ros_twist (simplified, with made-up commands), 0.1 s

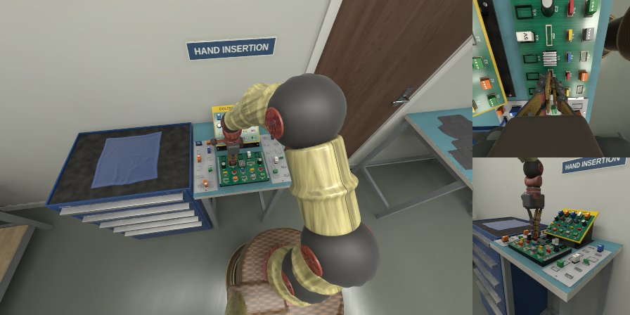R 521 169 70, 0 1 -100, -100 -6 0, 3. Camera 48 188 821, 55 -4 -84, -8 -100 0

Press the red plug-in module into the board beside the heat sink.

twist: {linear: {x: -0.004, y: 0.001, z: -0.035}, angular: {x: 0.00, y: 0.00, z: 0.00}}
gripper: {position: 0.000}
